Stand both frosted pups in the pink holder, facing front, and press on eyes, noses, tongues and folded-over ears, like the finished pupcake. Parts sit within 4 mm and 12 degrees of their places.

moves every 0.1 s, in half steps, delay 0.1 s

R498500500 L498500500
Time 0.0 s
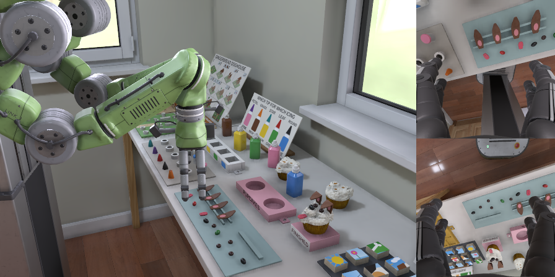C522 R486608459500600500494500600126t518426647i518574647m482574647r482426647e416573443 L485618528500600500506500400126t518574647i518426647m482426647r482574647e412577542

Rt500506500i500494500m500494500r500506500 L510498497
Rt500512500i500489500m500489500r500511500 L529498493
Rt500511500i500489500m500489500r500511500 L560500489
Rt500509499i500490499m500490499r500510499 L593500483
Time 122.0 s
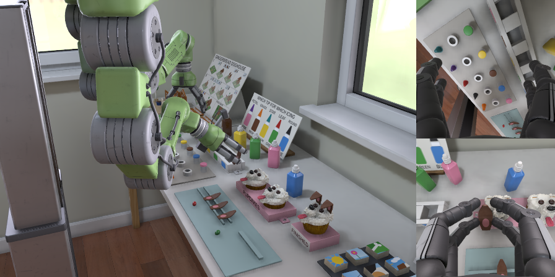C522 R521627538579555527532500405014t518485646i518515646m482517647r482483647e463595444 L474617625500600500599500484126t518574647i518426647m482426647r482574647e443570555

R542506503516500452500r500514494
R538506503516500456500m500486495
R532506502513500461500r500515494
R524506501510500471500
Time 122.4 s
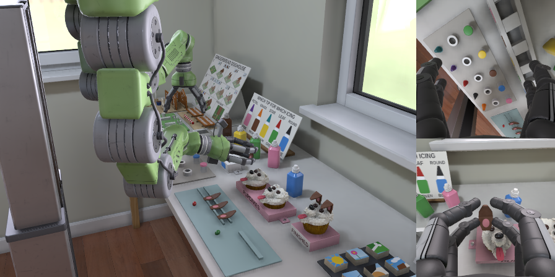C522 R531628539592523531532500405014t518485646i518515646m482517647r482483647e464598445 L474617625500600500599500484126t518574647i518426647m482426647r482574647e443570555

R516504500506500481500m500485495
R508502497503500490500r500516494
hold
Rm500484494
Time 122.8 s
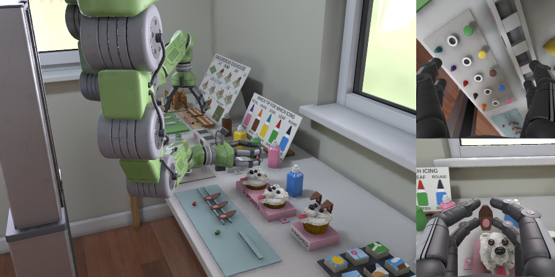C522 R534628540594510532532499405014t518485646i518515646m482517647r482483647e464599446 L474617625500600500599500484126t518574647i518426647m482426647r482574647e443570555

Rr500517494
Rm500483494
R500502500
R504506500m500482494r500517494
R506512501502502500500r500518493
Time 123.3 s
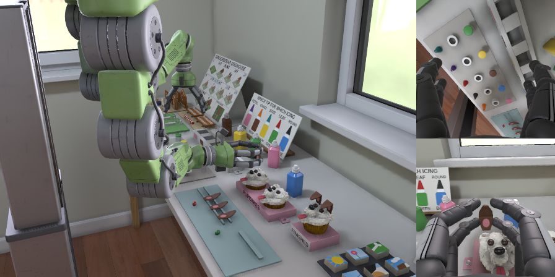C522 R534629540594510532532499405014t518485646i518515646m482517647r482483647e464599447 L474617625500600500599500484126t518574647i518426647m482426647r482574647e443570555

R504518502m500482493
R502522500
R500522498m500481492r500519493
R498516498
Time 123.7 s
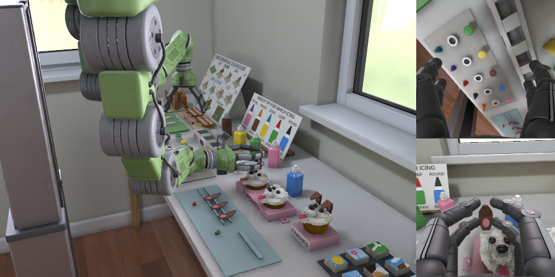C522 R535633540594510531531500405014t518485646i518515646m482517647r482483647e465599450 L474617625500600500599500484126t518574647i518426647m482426647r482574647e443570555

R496510498
R497506496m500481492r500520492
Rm500480492
Rr500521492
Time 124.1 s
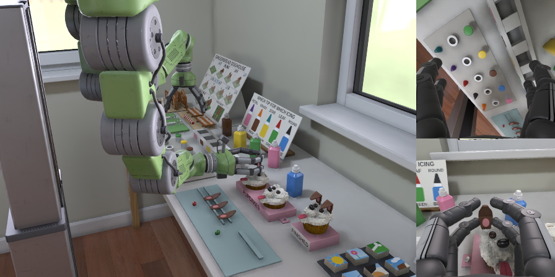C522 R535635540594510531531500405014t518485646i518515646m482517647r482483647e465599450 L474617625500600500599500484126t518574647i518426647m482426647r482574647e443570555

Rm500480491
hold
R498500498498498500500m500479491r500522491
R494500497498492500500t500498500i500502500m500481491r500520491
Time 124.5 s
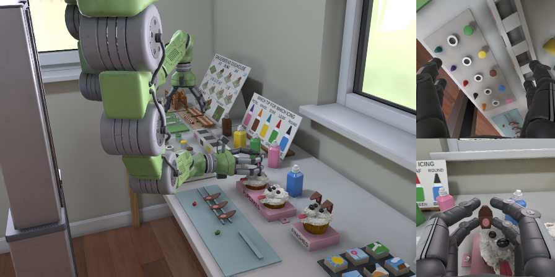C522 R535635540594510531531500405014t518485646i518515646m482516647r482483647e465599450 L474617625500600500599500484126t518574647i518426647m482426647r482574647e443570555

R494500497t500492500i500508500m500487492r500514492
Ri500508500m500489492r500512492
Rm500489493r500511493
Rm500490495r500510495
